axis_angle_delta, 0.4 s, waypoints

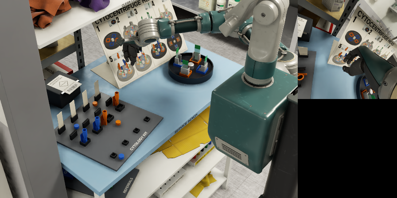R 664 -151 141, 6 0 -100, 94 -33 5, 12, tips 15 34 125, 23 60 126, 6 61 125, -10 40 66, -22 39 60. Base. Camera -343 834 1113, 52 -56 -64, -74 -68 0

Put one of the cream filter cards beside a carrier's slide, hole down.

position: 3.9 14.2 -0.7; rotation: 0.01 -0.01 1.00 28.1; gripper: 1.2; thumb: 0.0 0.0 0.0; index: 0.0 0.0 0.0; middle: 0.0 0.0 0.0; ring: 0.0 0.0 0.0; little: 0.0 0.0 -0.1
base: 0.0 0.0 0.0
